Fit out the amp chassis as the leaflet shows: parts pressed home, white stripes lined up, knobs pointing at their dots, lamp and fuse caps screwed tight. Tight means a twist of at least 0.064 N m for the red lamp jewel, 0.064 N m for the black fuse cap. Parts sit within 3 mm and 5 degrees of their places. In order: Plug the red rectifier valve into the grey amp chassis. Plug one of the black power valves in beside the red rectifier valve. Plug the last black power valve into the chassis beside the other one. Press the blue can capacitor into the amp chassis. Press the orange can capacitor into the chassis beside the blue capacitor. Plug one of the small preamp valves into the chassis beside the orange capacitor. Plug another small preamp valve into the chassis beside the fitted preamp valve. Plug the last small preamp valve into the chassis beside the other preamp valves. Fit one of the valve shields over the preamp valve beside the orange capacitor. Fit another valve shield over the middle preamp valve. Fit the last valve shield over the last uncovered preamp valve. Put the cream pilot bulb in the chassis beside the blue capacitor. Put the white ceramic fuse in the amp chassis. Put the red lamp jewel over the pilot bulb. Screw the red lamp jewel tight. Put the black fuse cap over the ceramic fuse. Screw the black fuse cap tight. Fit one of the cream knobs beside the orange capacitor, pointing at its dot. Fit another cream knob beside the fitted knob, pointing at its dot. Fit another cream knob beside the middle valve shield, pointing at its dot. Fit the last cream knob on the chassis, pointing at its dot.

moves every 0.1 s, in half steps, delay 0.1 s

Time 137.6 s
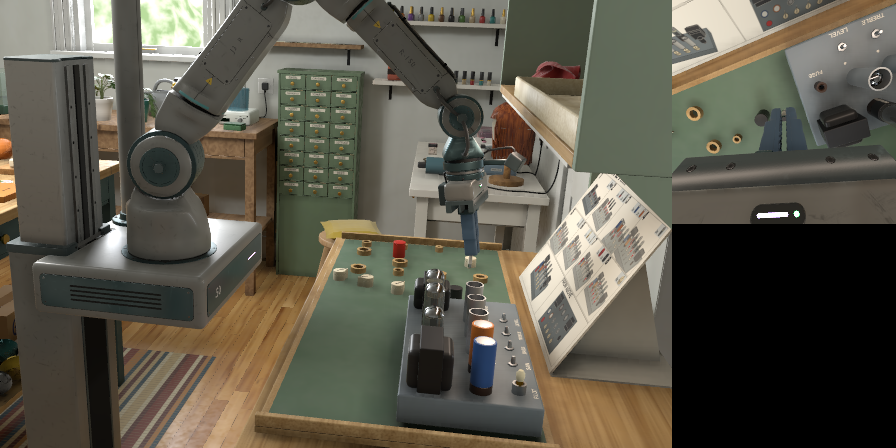C517 R564596524516599494460500408005e486483540

R500530432
R499524468
R500508488
hold
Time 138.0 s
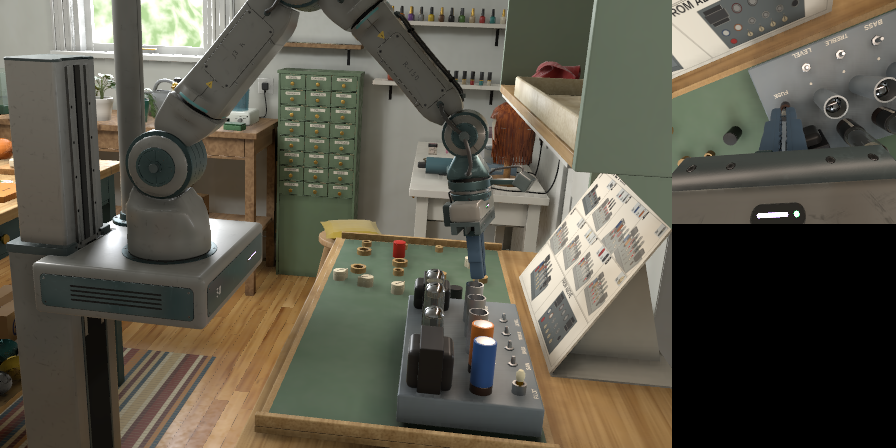C517 R564600514516599493460500408005e489485535

R500500500
hold
hold
R500506500
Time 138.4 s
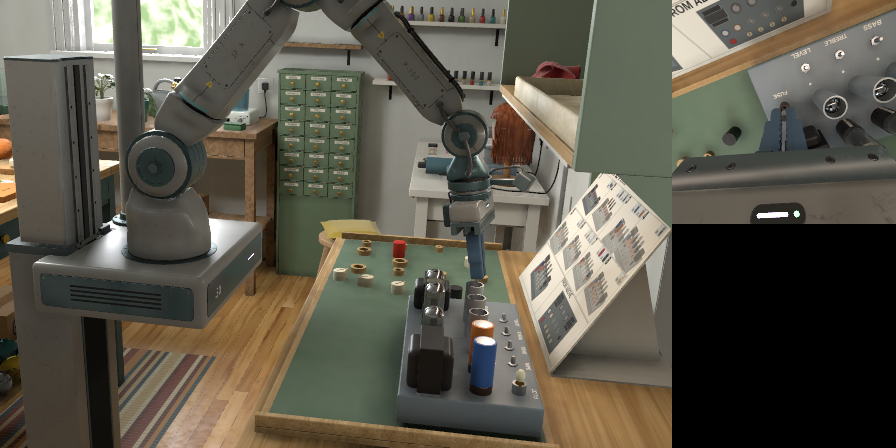C517 R564600514516598493460500408005e489486535

R500512500
R500516500
R500516500
R500514500
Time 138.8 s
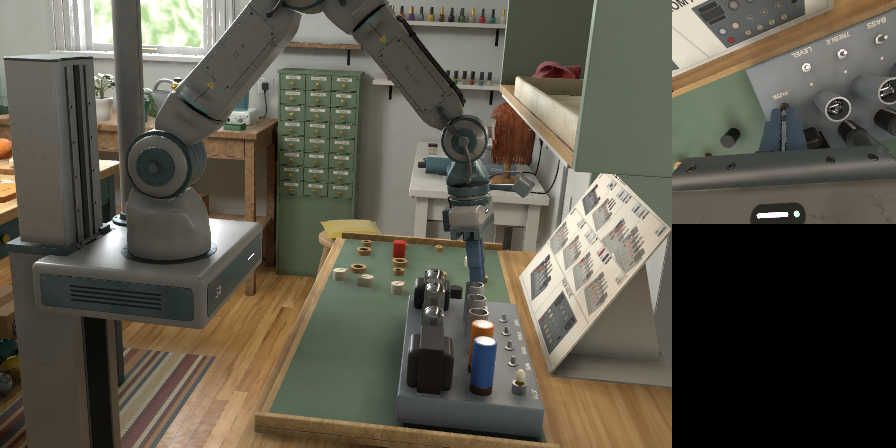C517 R564603514516599493460500408005e490487535

R500512500
hold
hold
R500500500
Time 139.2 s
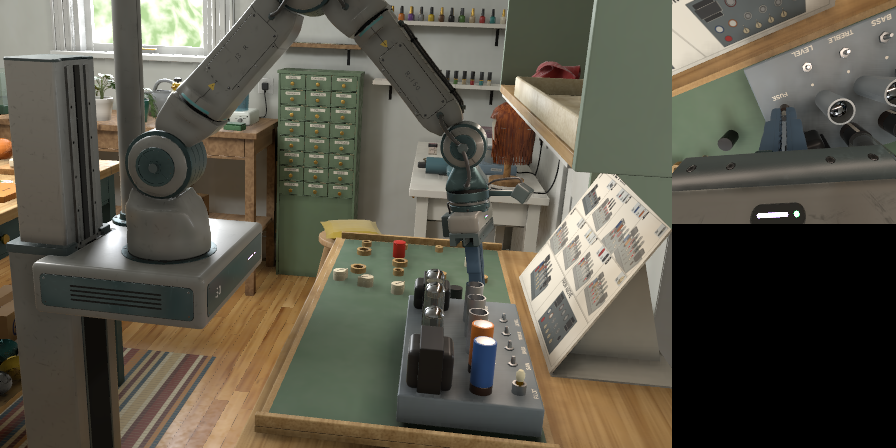C517 R564605514516598493460500408005e491487535

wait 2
R500506500
R500514500
R500518500
R500516500
R500510500
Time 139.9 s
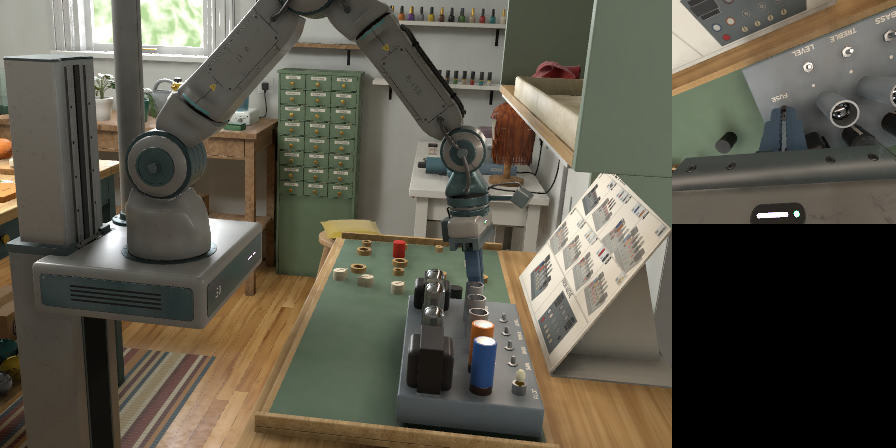C517 R564608514516599493460500408005e493489535

hold
hold
R500506500500500500515
hold
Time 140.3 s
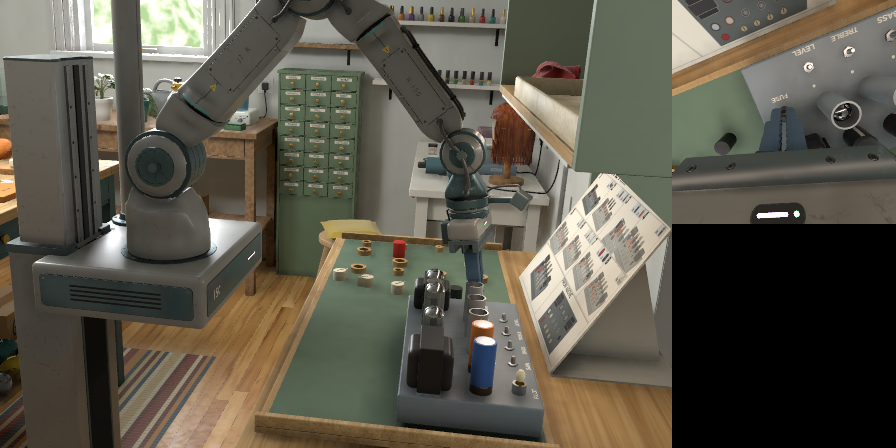C517 R564608514516598493460500408011e493489535

R500506500
hold
hold
hold
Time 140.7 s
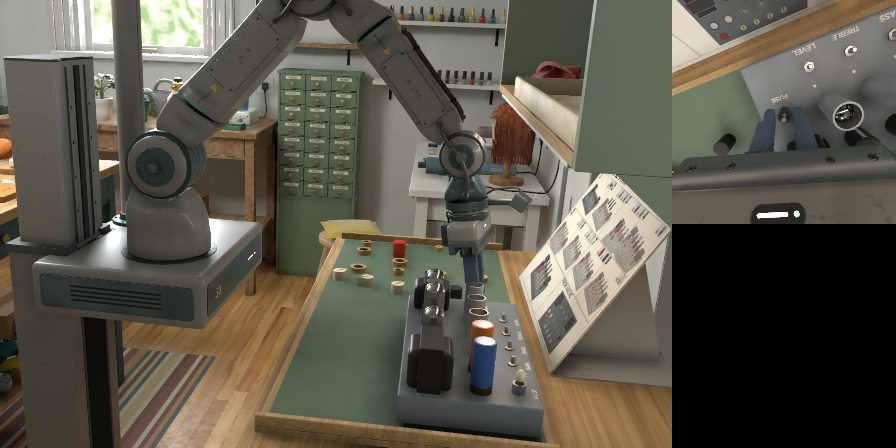C517 R564608514516598493460500408020e493489535

R500482500
R500468500
R500472500
hold
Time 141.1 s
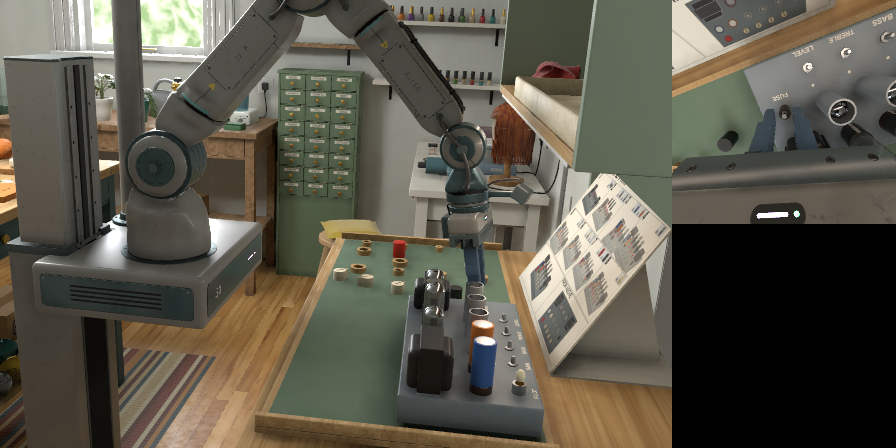C517 R564604514516598493460500408020e491487535

hold
R500500500
hold
R500498500
Re496504498
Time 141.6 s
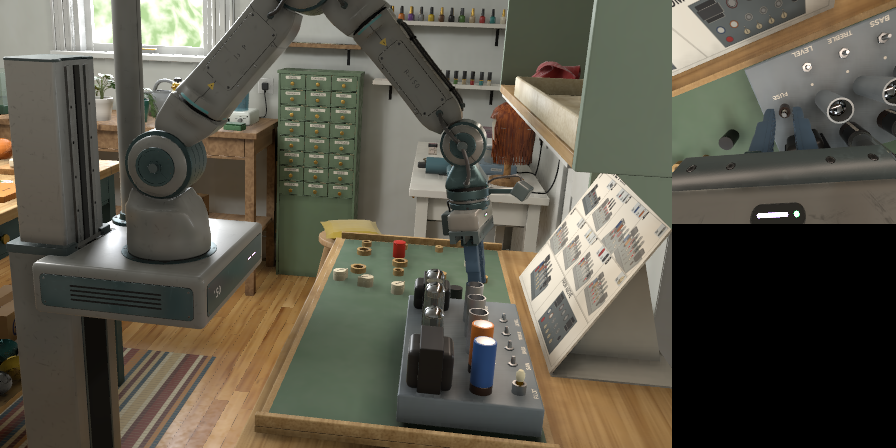C517 R564604514516598493460500408020e491487535

hold
Re490510500
Re488512502
Re486516502
